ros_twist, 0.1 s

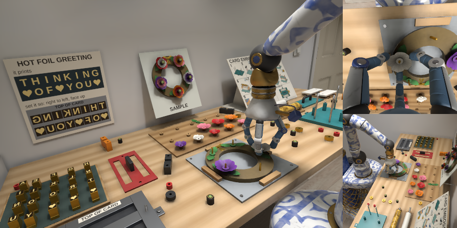R 328 -5 47, -1 -1 -100, 54 84 -1, 51, tips 0 -34 147, 29 16 147, -29 16 147. Base. Camera 6 460 344, 83 -45 -32, -50 -86 -9

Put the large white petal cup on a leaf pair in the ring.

twist: {linear: {x: 0.000, y: 0.000, z: 0.000}, angular: {x: 0.00, y: 0.00, z: 0.00}}
gripper: {position: 0.036}
thumb: {thumb_x: 0.000, thumb_y: 0.000, thumb_z: 0.000}
index: {index_x: 0.000, index_y: 0.000, index_z: 0.000}
middle: {middle_x: 0.000, middle_y: 0.000, middle_z: 0.000}
cmd_vel: {linear: {x: 0.000, y: 0.000}, angular: {z: 0.00}}
